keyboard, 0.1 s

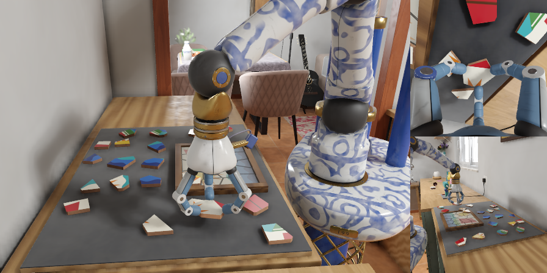R 9 359 537, 0 100 0, 6 0 -100, 47, tips 0 -32 135, 27 15 133, -27 16 133. Base. Camera 407, 0 37 93, 100 0 0

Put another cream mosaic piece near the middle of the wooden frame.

> r1 w28 q6 x15 middle 0 0 -1
